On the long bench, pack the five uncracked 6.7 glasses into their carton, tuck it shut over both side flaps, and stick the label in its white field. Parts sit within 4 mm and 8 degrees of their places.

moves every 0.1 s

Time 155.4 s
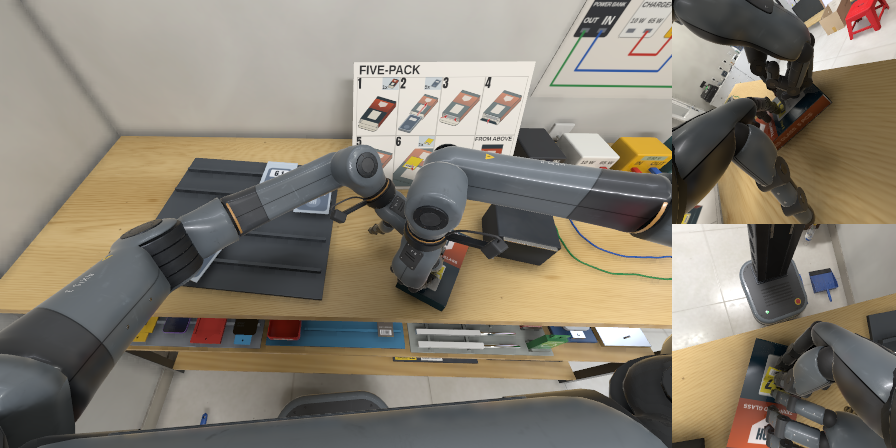C554 R547622306555577534440564452000t517539623i524552625m506552624r486543556e615557280 L538629327517598510416509553096t517529614i531379614m506379616r480378612e437586295 E496553

R501498502t500499500i500502500 Li499505503
R502498502t500498499i500504500m500502499
R502498502501501501500t500497500m500503500 Li499506503
R501498501t500494500i501509500m500506500r500499502
R501498501i501511500m500508501r500499505
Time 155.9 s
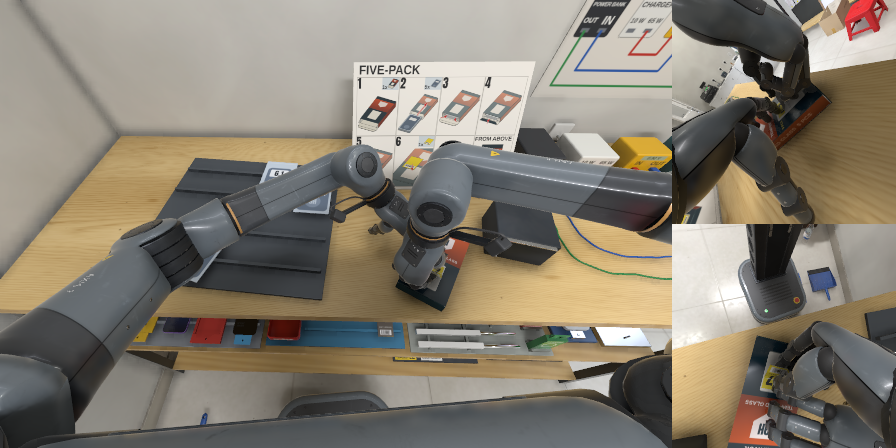C554 R548621307554577534439564453007t517535623i525559625m506558624r487542557e615556279 L538629327517598510416510553096t517528614i531379614m506379616r480378612e437586295 E496553

Ri501509499m500507501r500498506 Li499506503
Ri500503500m500505501r500498506
Ri500498500m500503501r500499505 Li499506503
Rr500500504
Li499507503
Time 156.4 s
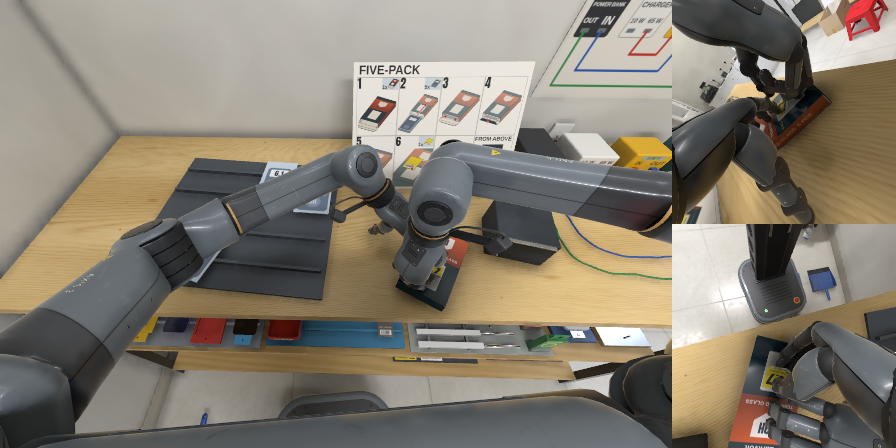C554 R548620307554577534439564453014t517533623i525562625m506564625r487540566e615556279 L538629327517598510416510553096t517528615i531379614m506379616r480378612e437586295 E496553

hold
Rm500499500
R499500498 Li499507504
R498501496
R498501495m500499500
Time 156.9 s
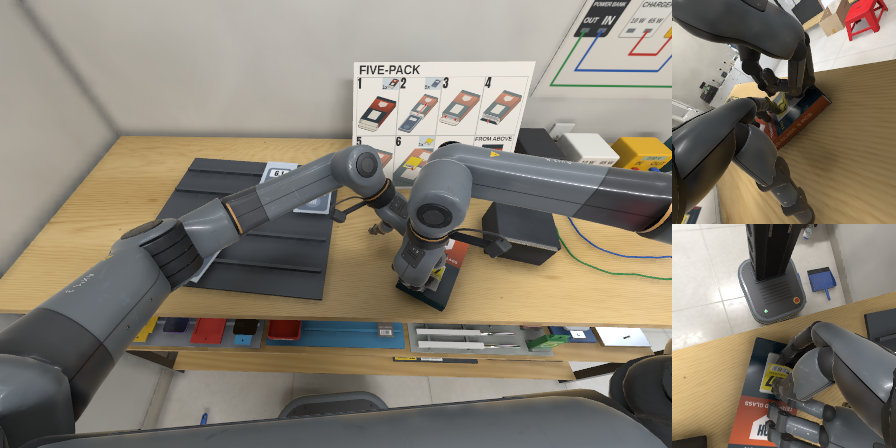C554 R547621306554577534439564453014t517533623i525562625m506564625r487540566e615556279 L538629327517598509416510553096t517528615i531379614m506379616r480378612e437586295 E496553

R498500495
R497500495m500498500
R497500495m500498499
R497499496m500497499 Li499508504
Rm500498498
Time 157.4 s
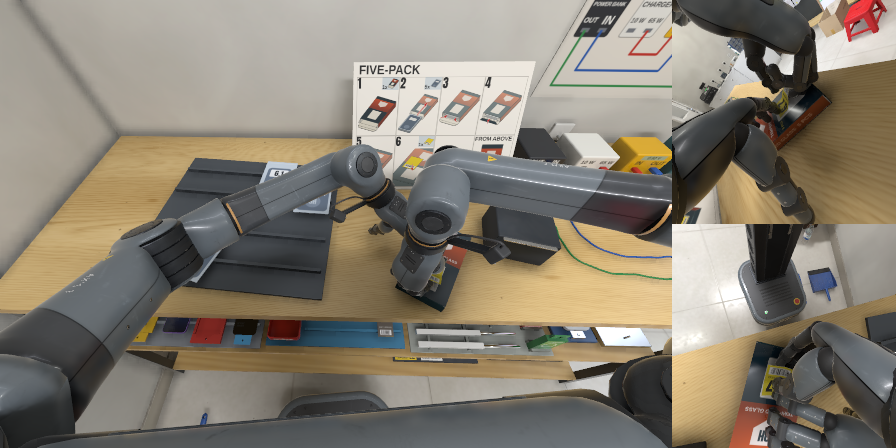C554 R547621304555577534439564453013t517533623i525562625m506562626r487540566e615557279 L538629326517598509416510554096t517528615i531379614m506379616r480378612e437586295 E496553

Rm500498498
hold
hold
R498499500500502500500 L500505501
R497499501500504500500
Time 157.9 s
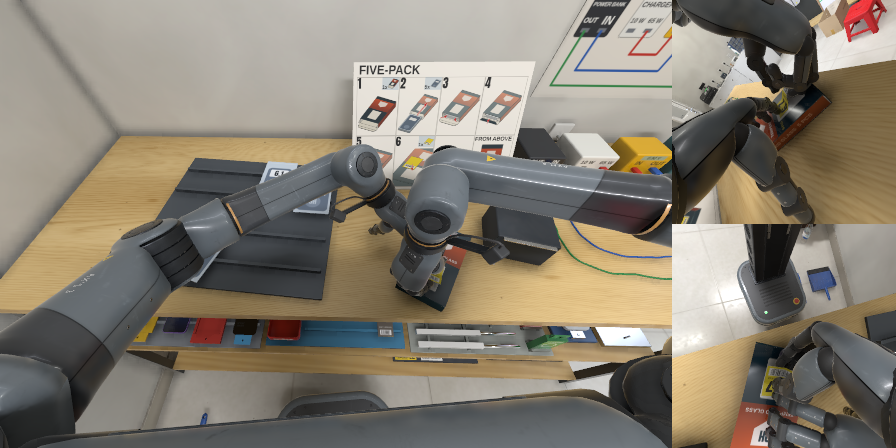C554 R546621304555576533439564454013t517533623i525562625m506561625r487540566e615557279 L538629327517598509416510554096t517528615i531379614m506379616r480378612e437586295 E496553

R497499502500505500500 L500505502
R497499503500505501500 Li499508504
hold
hold
Rm500500499
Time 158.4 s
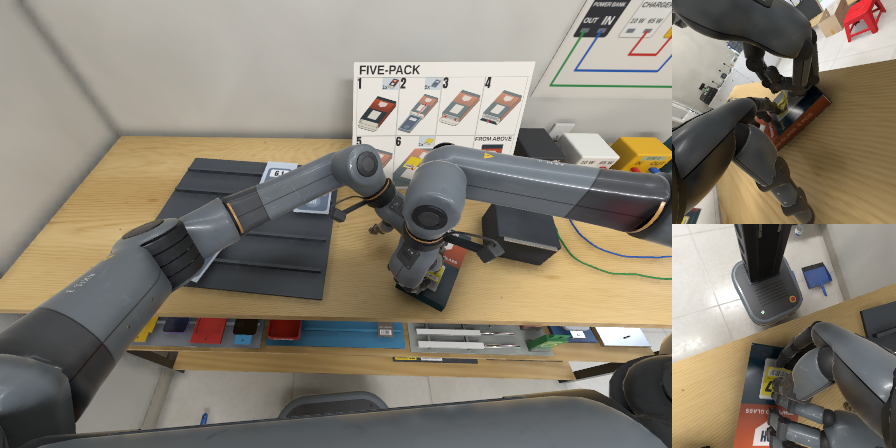C554 R546621305557577530436564458013t517533623i525562625m506561624r487540566e614558280 L538629327518598509416510554096t517528615i531379614m506379616r480378612e438586295 E496553

hold
hold
hold
R497500498 L500505502
R495500496
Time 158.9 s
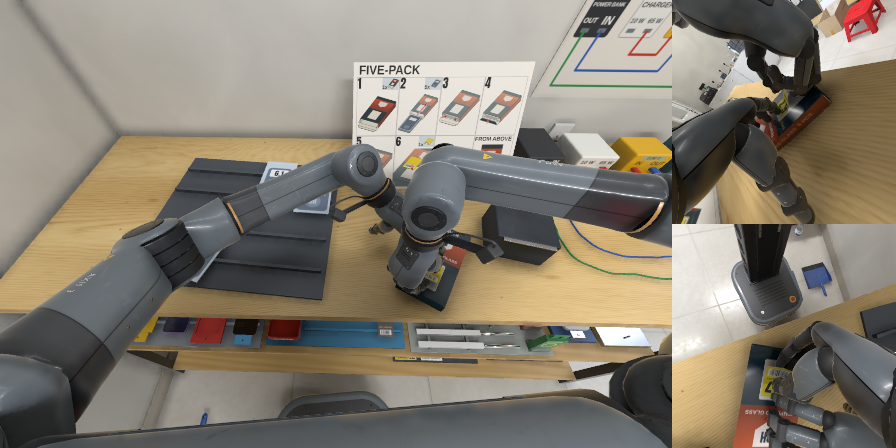C554 R545621305557577530436564458013t517533623i525562625m506562624r487540566e614558280 L538629327518598509417510554096t517528615i531379614m506379616r480378612e438586295 E496553

R493500495
R492499494
R492499493m500499500
R493500494m500500501
hold
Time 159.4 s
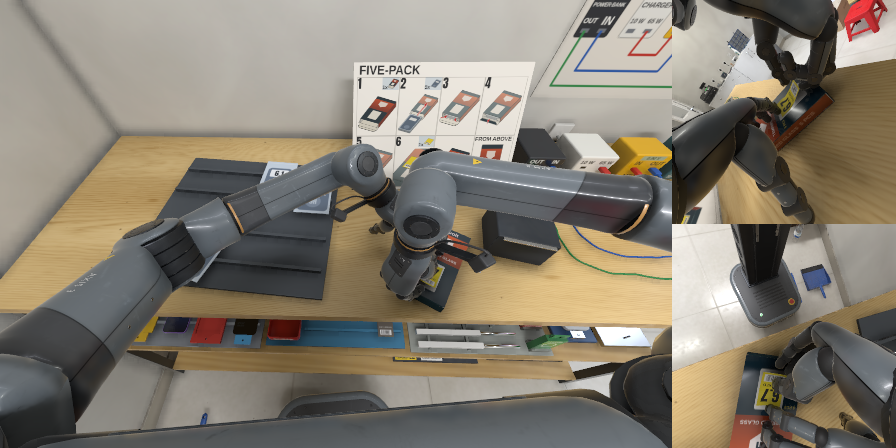C554 R542621302557577530436564457013t517533623i525562625m506561624r487540566e612560283 L539629327517598509416510554096t517528615i531380614m506379616r480378612e438586295 E496553

hold
Li499508503
hold
hold
hold
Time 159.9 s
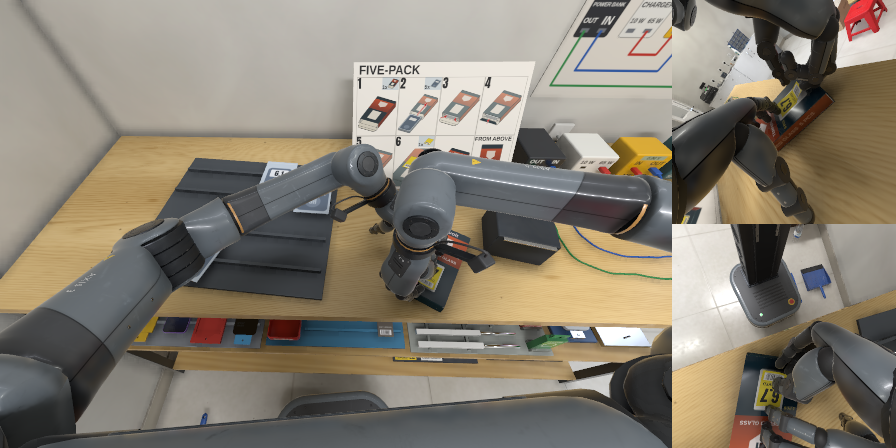C554 R542621302557577530436564458013t517533623i525562625m506561625r487540566e612560283 L538629327517598509416510554096t517528615i531380614m506379616r480378612e438586295 E496553

L499501502
L500497502
R500500500 L501495503
L502495504
L502498505i500501501
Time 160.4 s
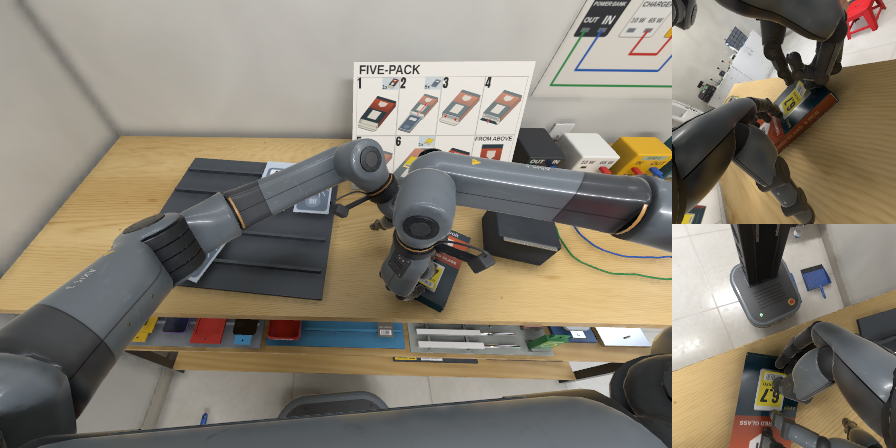C554 R542621301557577530436564457013t517533623i525562625m506561625r487540566e612560282 L539627328516598511416508554096t517528615i530387617m506379616r480378612e439584296 E496553

L502502505i501495499
L502505503i501493497
R500501501 L501506501i501494497
R501501502 L501505500i500496498
Li500498499
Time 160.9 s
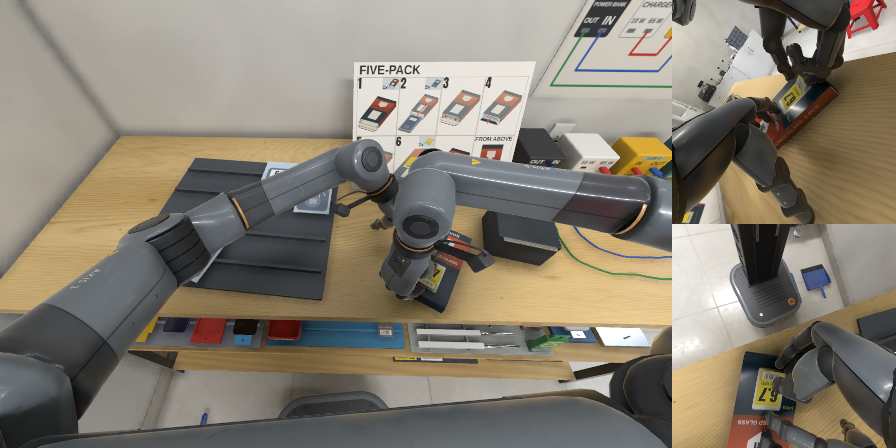C554 R542621302557577530436564457013t517533623i525562625m506561625r487540566e612560282 L540628330516598510416508554096t517528615i531379614m506379616r480378612e440584296 E496553

R502500502 Li500499499
L500502499
hold
Li500501501
hold
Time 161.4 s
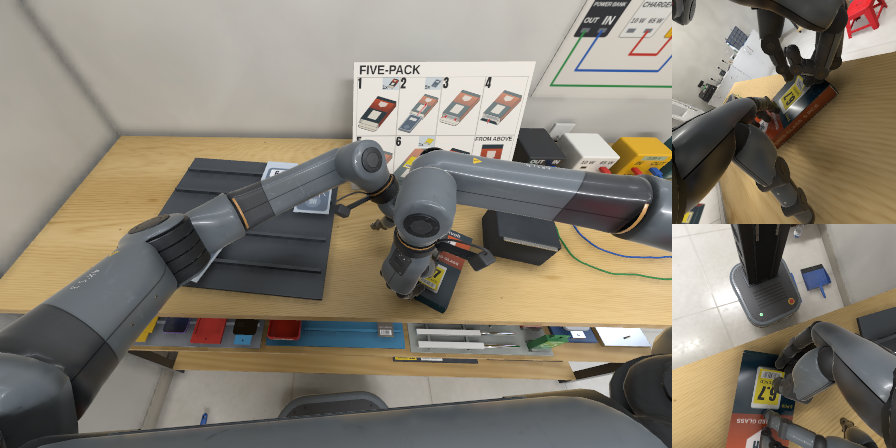C554 R542621302556577530436564457013t517533623i525562625m506561625r487540566e612560282 L540628330516598511416508553096t517528614i531378613m506378615r480378612e440584296 E496553

Rm500501500
hold
Li500502501
hold
R501499502498499501500 Lm500499500
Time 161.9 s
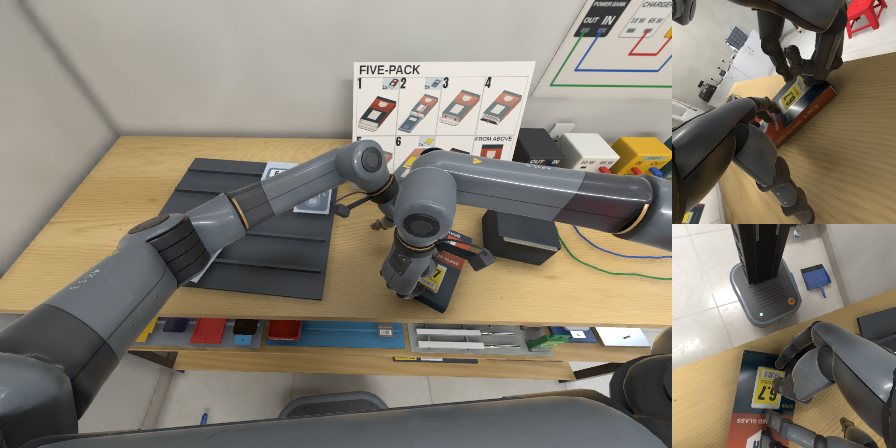C554 R542621302556577530436564457013t517533623i525562625m506562625r487540566e612560282 L540628330516598510416508553096t517528614i531379614m506379615r480378612e440584296 E496553

R502498503497498501500m500499500
R503497503497498502500 Li500502501
R503497504496498503500 Lm500501500
R503497504496497503500 Li500503502m500501500
R504497504496497503500
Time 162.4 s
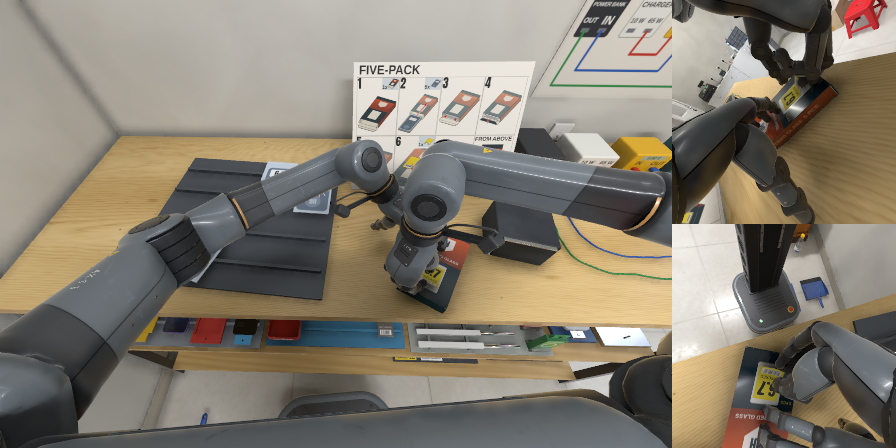C554 R543620304551582527435557450013t517533623i525562625m506561624r487540566e614558281 L540628330516598510416508553096t517528614i531379614m506379615r480378612e440584296 E496553

R504498504496497503500
R503498505496497502500
hold
Li500503502
R500500500500500500500
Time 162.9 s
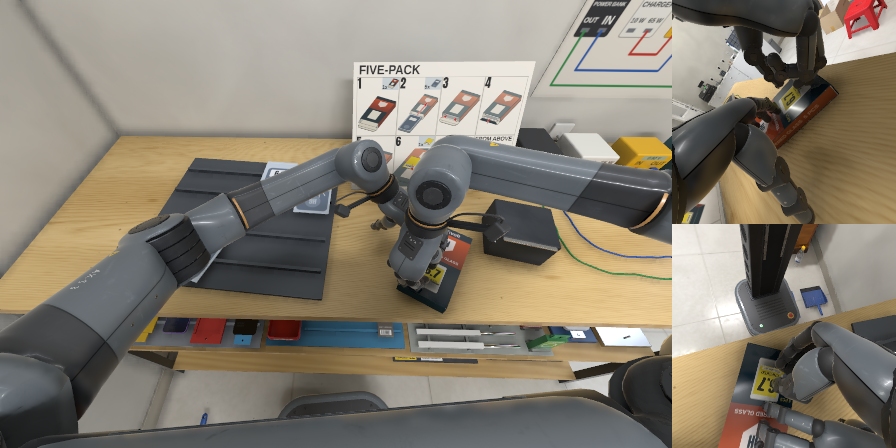C554 R544619306548584525435553445013t517533623i525562625m506561624r487540566e614558279 L540628330516598510416508553096t517528614i531379614m506379615r480378612e440584296 E496553

hold
R501500500500501500500
R501501499500507500500
R501503497500513500500m500501500 Li500503501
R503504496500514500500
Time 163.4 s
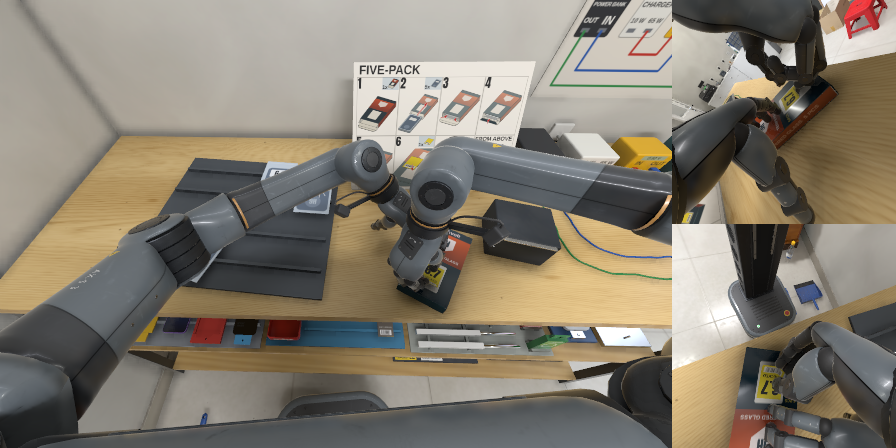C554 R545620304551584519429553454013t517533623i525562625m506562625r487540566e615558279 L540628330516598510416508553096t517528615i531379614m506379615r480378612e440584296 E496553

R504505496500511500500
R504505496500506500500
R504505496 Li500503501
hold
hold
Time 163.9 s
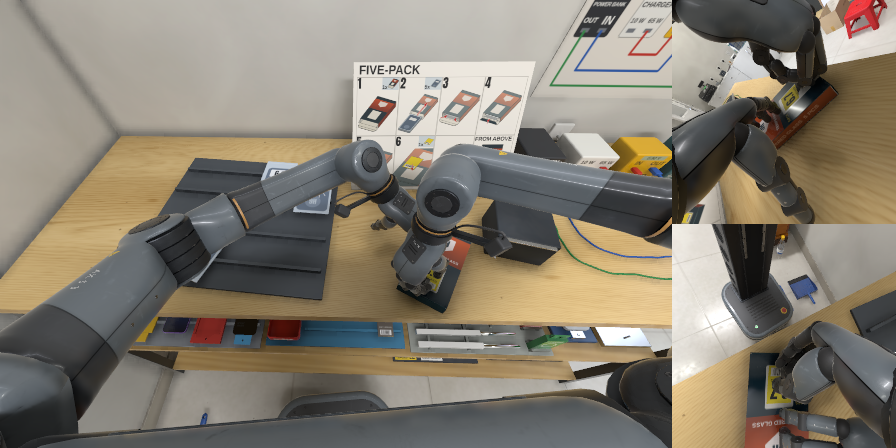C554 R546622303552584515426553460013t517533623i525562625m506562624r487540566e617557276 L540628330516598510416508553096t517528615i531379614m506379615r480378612e440584296 E496553

hold
Rt499491501i500503500 Li500504502
hold
Rt499491501
Rt499491500i500503500m500499500 Li500504503
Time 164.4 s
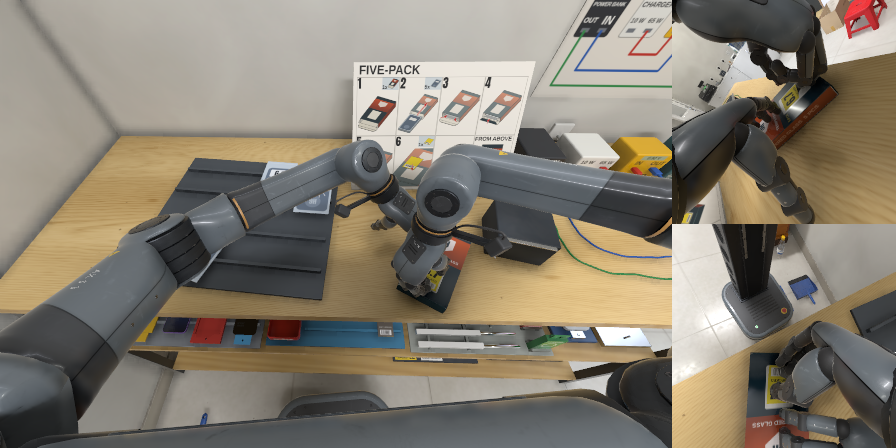C554 R546622303552584515426553460024t516523624i525565625m506562624r487540566e617557276 L540628329516598510416508553096t517528615i531380614m506379615r480378612e440584296 E496553

Rt498492500
Ri500503499
Ri500503500
Ri500504500
Rt500500499i500505500
Ri500504500
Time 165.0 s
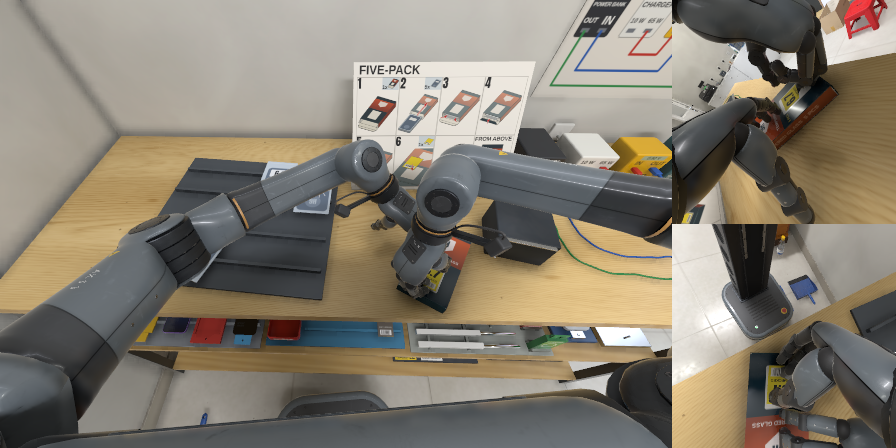C554 R546622303552584515426553460033t514517624i526571624m506562624r487540566e617557276 L540628330516598510416508553096t517528615i531380615m506379615r480378612e440584296 E496553

hold
hold
R500501501494503506500i500502501 L500504500i500503501
R500501503487506511500 L500505500
R502502503485506513500i500503501
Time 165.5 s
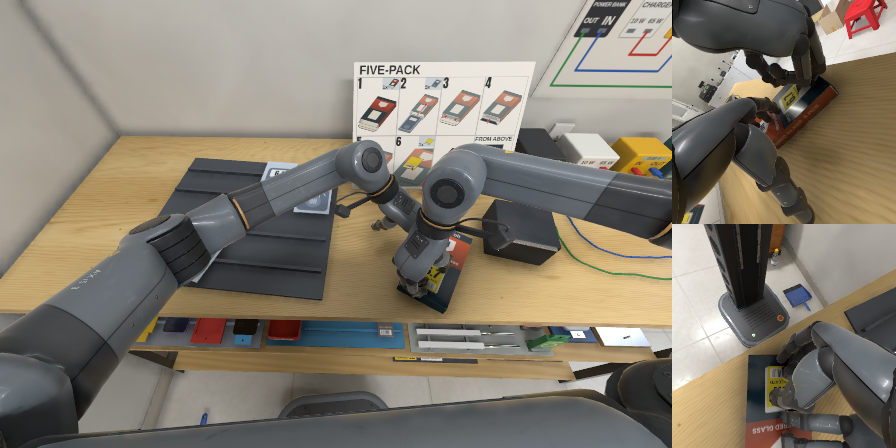C554 R546622303546589505420543458034t514517623i526573625m506561624r487540566e618558274 L540629330517598510416509554096t517528615i531379614m506379615r480378612e441584296 E496553

R503502503486505512500i500503500
R505502502489503510500
R506502502493502509500i500500499
R506501502i500499500
R505500501i500498500 Li500504503
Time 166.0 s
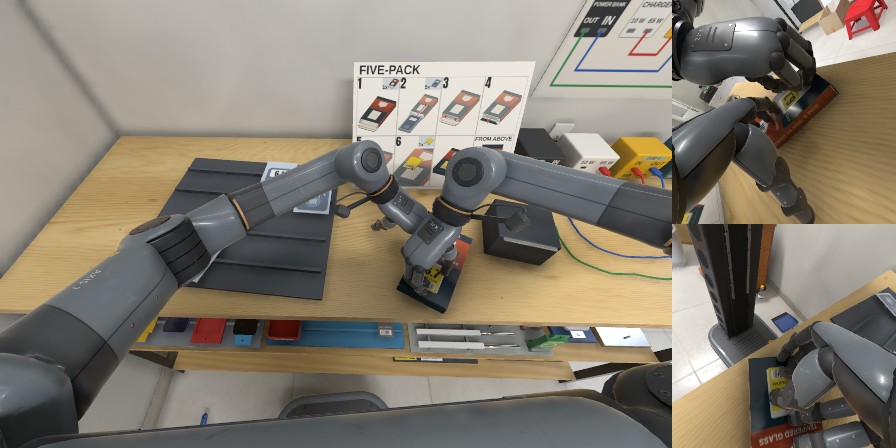C554 R548623303529595487412521458035t514517623i526575625m506561624r487540566e620559270 L540629330517598510416509554096t517528615i531379614m506379615r480378612e440585296 E496553

R503500501
hold
hold
hold
R499500500501502502500 Li500505502
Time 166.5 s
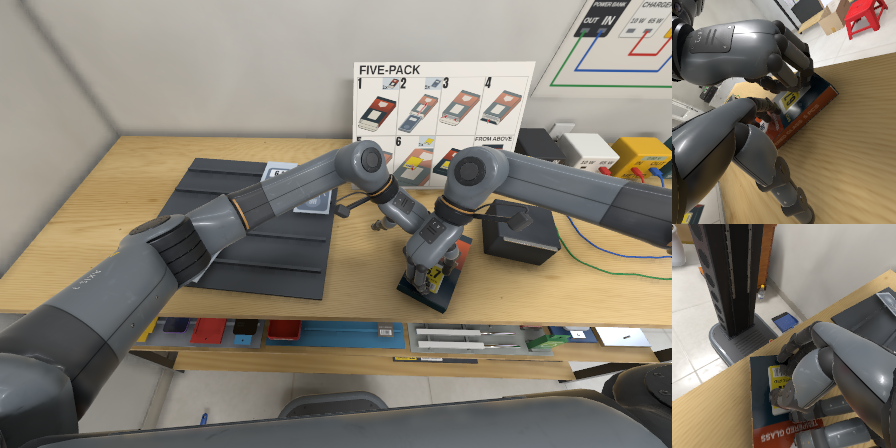C554 R548623304530595487412522458034t514517623i526574625m506561624r487540566e620559270 L540629330517598510416509554096t517528615i531379615m506379615r480378612e440585296 E496553

R497499499502506504500
R496499498503510506500
R496499497505513507500
R496500496505514508500
R496500496505515509500
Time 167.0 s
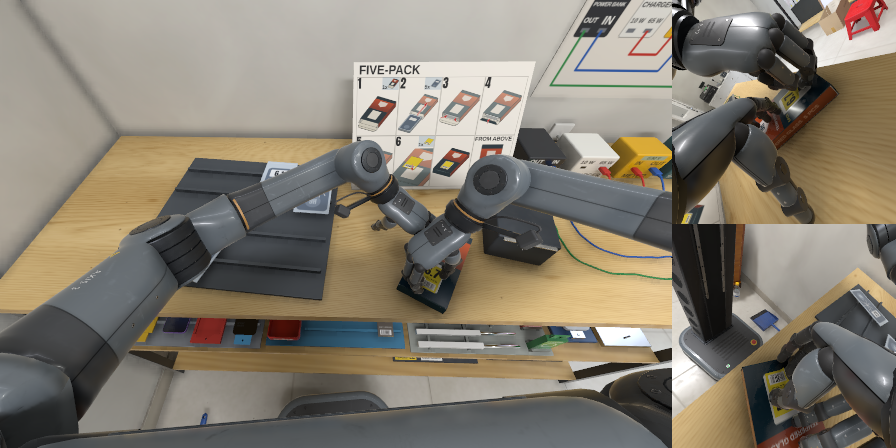C554 R546623302517598489404514476034t514517623i526574625m506561624r487540566e624553261 L540629329517598510416509554096t517528615i531380614m506379615r480378612e440585296 E496553

R496502495505515509500
R496503495506515509500
R496503496506515509500
R496503496504513508500
R498502498502507505500 L499504501
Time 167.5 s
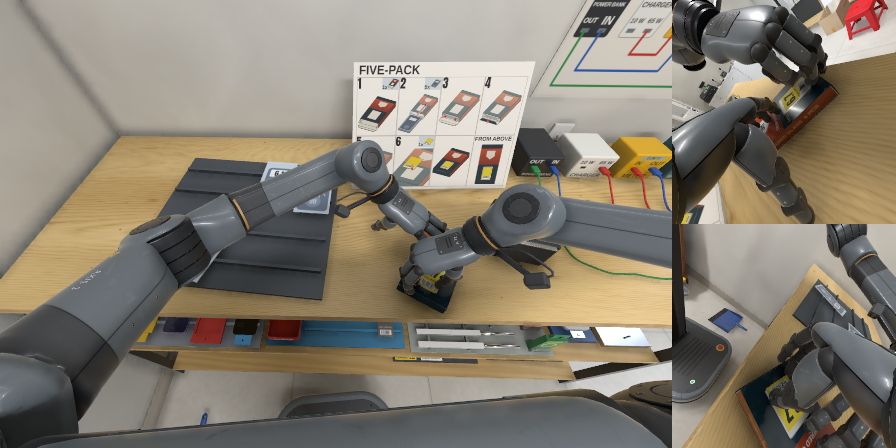C554 R543624300499600496400500504034t514517623i526574625m506561624r487540566e626542250 L540629330517598510416509554096t517528615i531380614m506379615r480378612e440585296 E496553

R499501500501502501500
hold
hold
R501497501500502500500i500501500 L502499499501499502500
R503493503501505500500 L505494499
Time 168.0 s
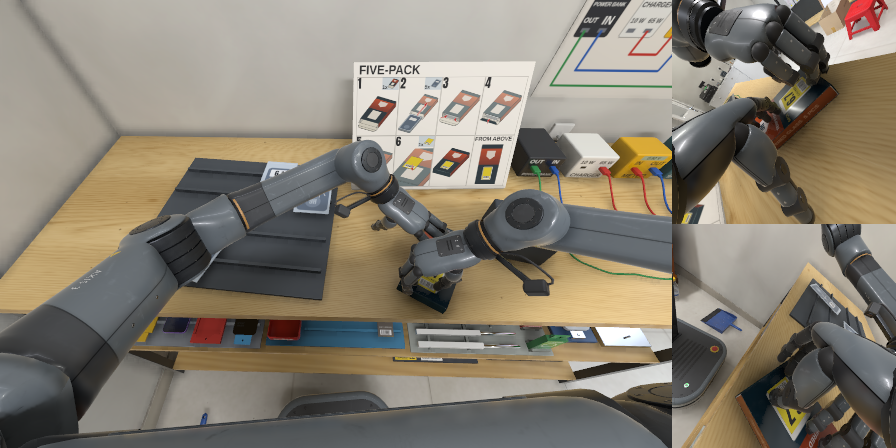C554 R543623300499600497400499507034t514517623i526574625m506561624r487540566e626540249 L540628329516598510416509553096t517528615i531380615m506379615r480378612e441584296 E496553

R505493504501508500500 L507493503500499502500
R506495504501510499500 L507494508498500503500i500501500
R506497505501511499500 L506498510496500503500i500497499
R506498506501511500500 L506503509496500502500i500496498
R505498504501509500500 L504508506497500502500
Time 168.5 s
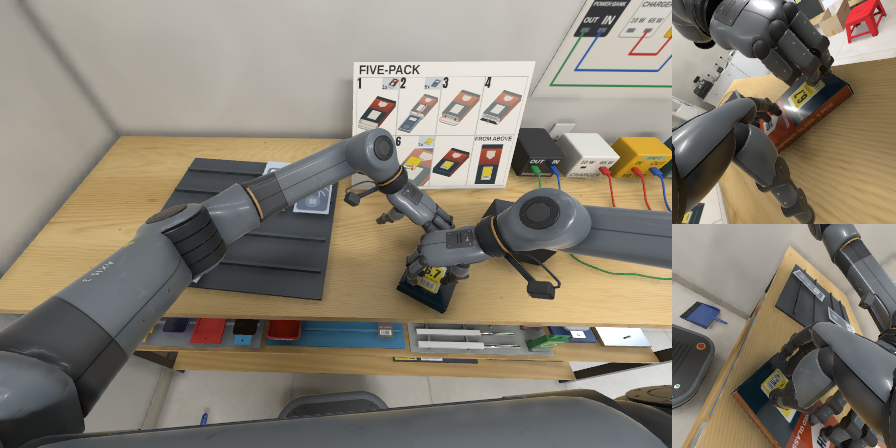C554 R546621303499600499403499525034t514517623i526575625m506561624r487540566e624530246 L543627333512599505415508553096t517528615i531381615m506379615r480378612e448581298 E496553

R504499502501506499500 L502510503
L500507500
R500500500500501500500 L499505499500500501500
hold
hold
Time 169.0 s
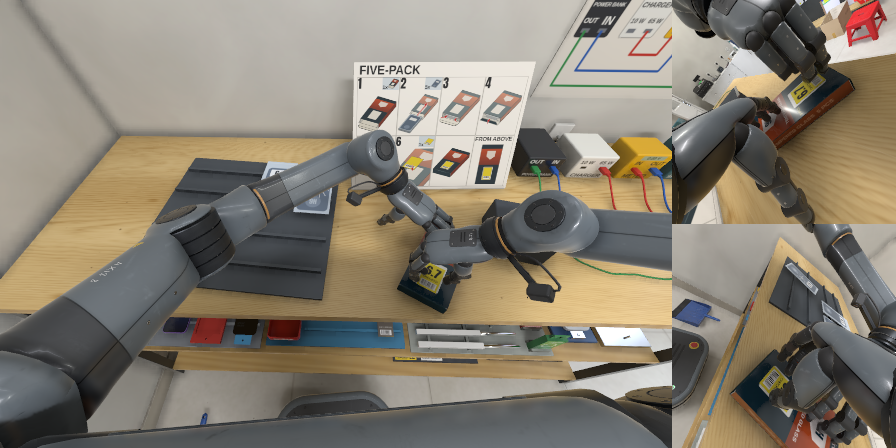C554 R547621304500600500405500531034t514517623i526575625m506561624r487540566e623528245 L544629333512599503415509552096t517528615i531379614m506377614r480378612e450581297 E496553

Lm500502502
Rt500497501i500504501m500497498 Li500501501
Rt501488502i501514502m500487486
Rt502478501i502523501m500481467 Lm500503502
Rt503477498i502522498m500487458
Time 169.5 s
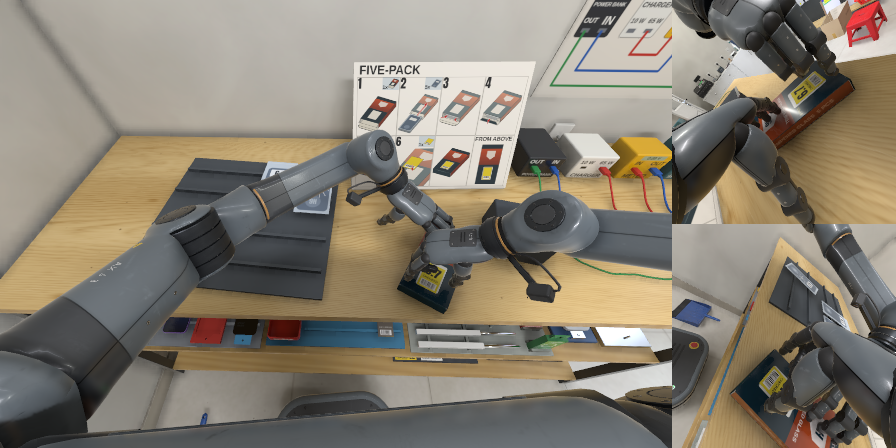C554 R547621304500600500405500531052t515500625i528594627m506544600r487540566e623528245 L544629333512599503415509552096t517529614i531379614m506377615r480378612e450581297 E496553

Rt502482497i501516497m500497468
Rm500502484 L500504500
Li500502501m500503502
Rm500500498
Rt500502501i500498501 Lm500504502
R501501500500503500500t500508502i499492501
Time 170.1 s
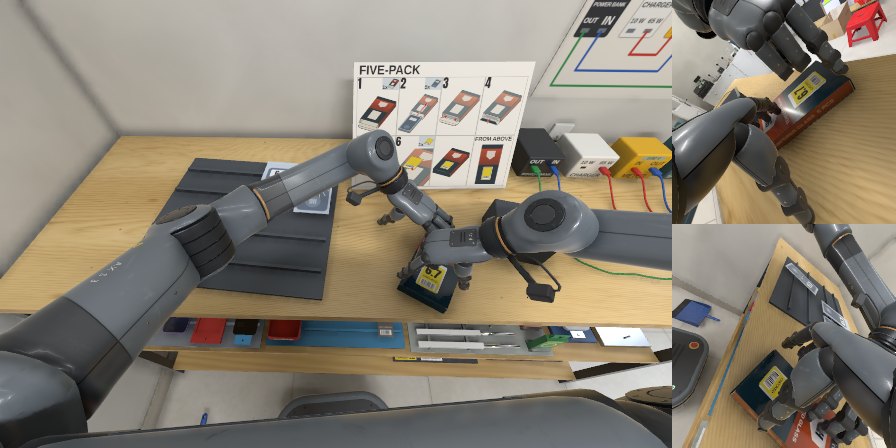C554 R547620304500600500405500531070t517487622i529603625m506544575r487540566e623528246 L544629334513599503415509552096t517528614i531379614m506378615r480378612e450581298 E496553

R501502500500506500500t500511502i499489501
R500503500500508500500t500513501i499489498
R500503500500509500500i499491494
R501503500500509500500i499490489
R501503500500508500500t500503496i499490486 Li500501500
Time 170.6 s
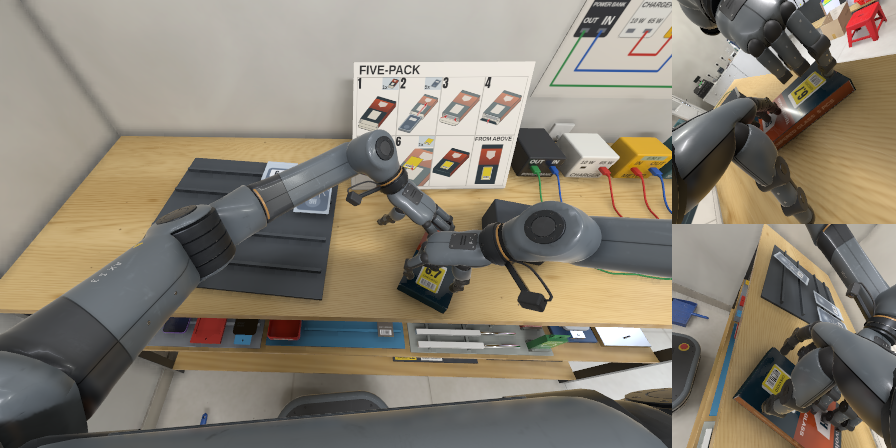C554 R547622303500600500410500544045t517503624i527584620m506544575r487540566e622525245 L544629334513599503415509552096t517528614i531380614m506378615r480378612e450581298 E496553

R500502500500505500500t500508490i500497493 Lm500504501
Rt500512485i500497495
Rt500508493i500499499 Lm500504502
Rt500501503i500494497m500500497r500500498
Rt500499499i500499499m500501500r500500501
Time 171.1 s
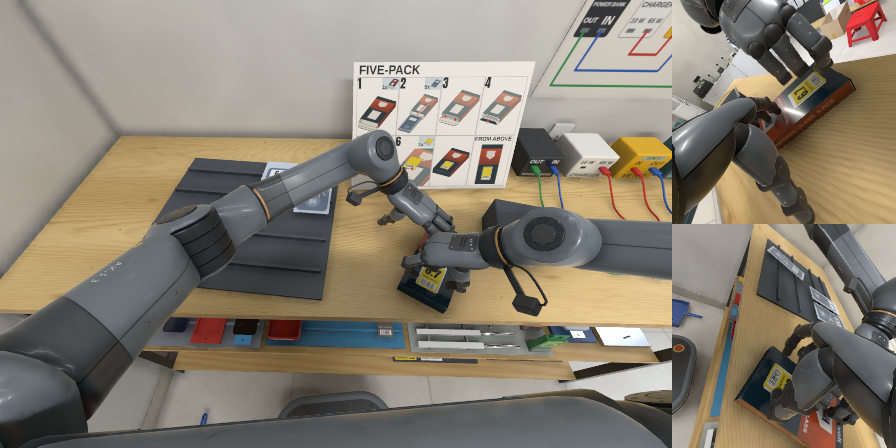C554 R547622303500600500412500548030t517514614i527577610m506544574r487540566e622525245 L544629334512599503415509552096t517528615i531380614m506378615r480378612e450581298 E496553

Rt500499498i500501500m500500501r500500501
Rt500504495i500499499m500500499r500500499 Lm500505502
Rt500501495i500501499m500500501r500499500
Rt500499500i500499499m500499500r500500499
Rt500500497i500502500m500500501r500500501
L499504500
Rt500501498 Li500500501
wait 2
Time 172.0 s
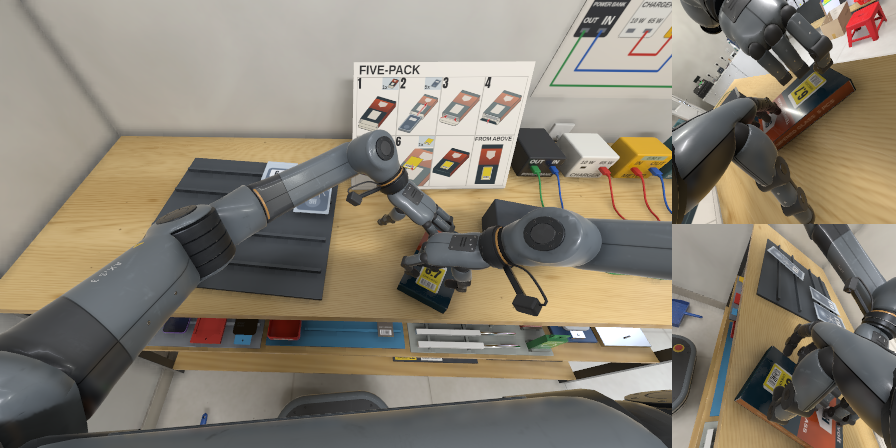C554 R547622303500600500412500548029t517515608i527577608m506544575r487540567e622525245 L544629333512599503415509552096t517528615i531379615m506378615r480378612e450581298 E496553

R501506501 Lm500505503
R501512502
R501512502
R501509501 Li500501500
R500505500 Lm500505502
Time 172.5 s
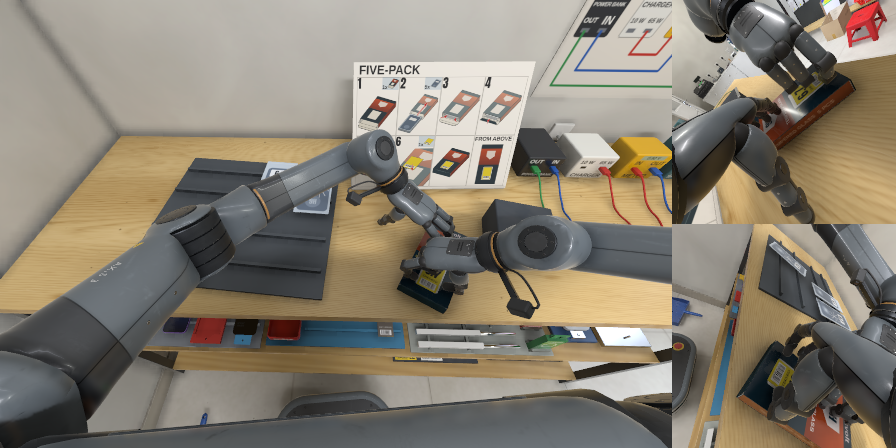C554 R547627304500600500412500548029t517515608i527577608m506544575r487540567e624531246 L544629333513599503415509552096t517528615i531380615m506378616r480378612e450581298 E496553

hold
hold
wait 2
R500501501
hold
R500501501
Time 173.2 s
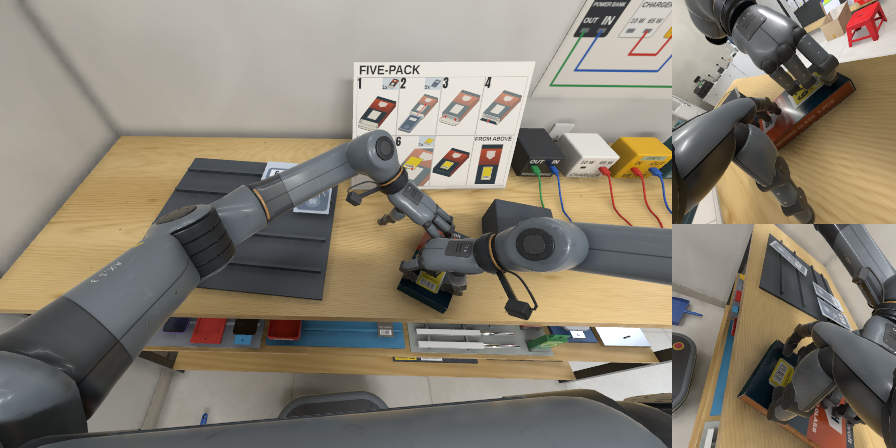C554 R547628304500600500412500548029t517515608i527577608m506544575r487540567e624532246 L544629333513599503415509552096t517528615i531380614m506378616r480378612e450581298 E496553

R500501500
R500501500
hold
R500501501
hold
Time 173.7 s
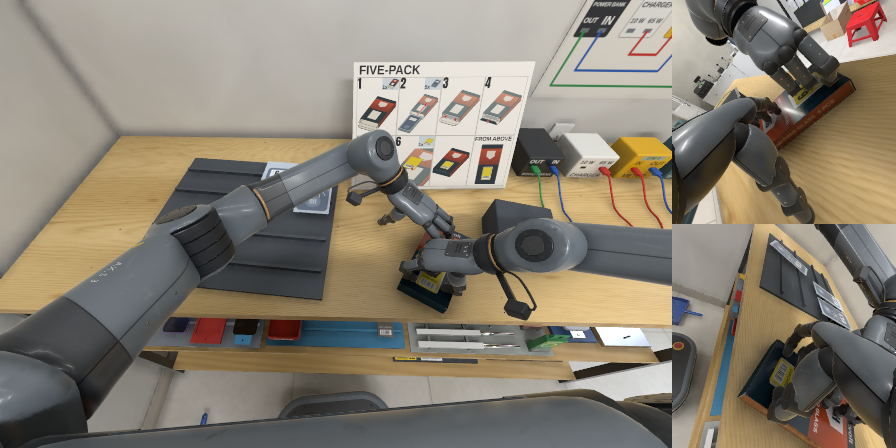C554 R547628304500600500412500548029t517515608i527577608m506544575r487540567e624532246 L544629333513599503415509552096t517528615i531380614m506378616r480378612e450581298 E496553

hold
R501501500
hold
Li500500499
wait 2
Li500500501
R500501500 Li500500501
Lm500505502
